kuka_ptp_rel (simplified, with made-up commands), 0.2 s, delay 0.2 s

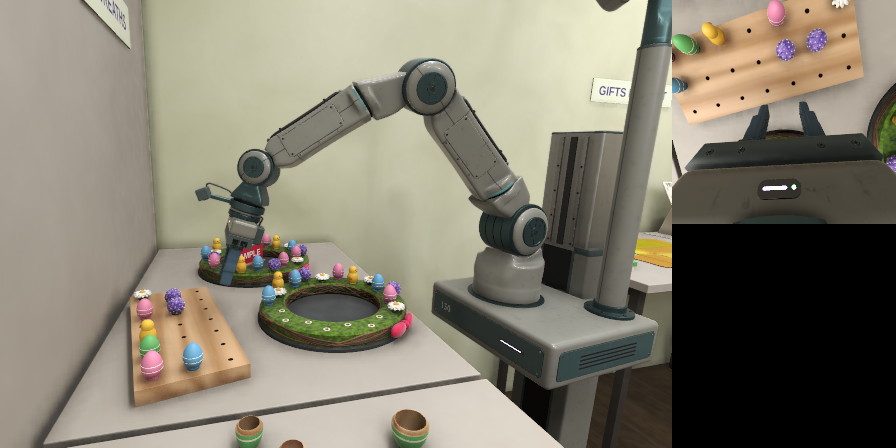R joints -1 37 -20 89 23 40 -25, 676 -128 103, 31 -2 -95, -8 -100 0, 43. Torso joints 466. Base. Camera 753 641 358, -37 -91 -19, -93 37 3

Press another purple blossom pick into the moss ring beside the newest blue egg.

PTP_REL {A1 -0.79, A2 6.02, A3 -3.56, A4 -9.03, A5 1.56, A6 3.82, A7 7.23}
